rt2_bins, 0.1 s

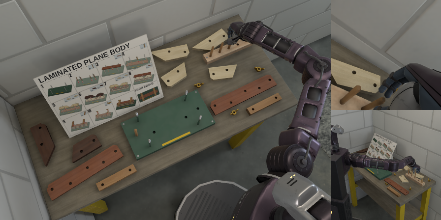R 398 -629 97, 0 0 -100, 65 -76 0, 22, tips 13 22 105, 20 57 106, 5 56 105, -9 34 55, -18 33 50. Base. Camera 297 146 1177, 16 -31 -94, -87 -49 1

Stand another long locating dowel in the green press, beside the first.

0 128 128 127 128 128 128 186 128 128 128 128 128 128 128 128 128 128 128 128 128 128 128 128 128 128
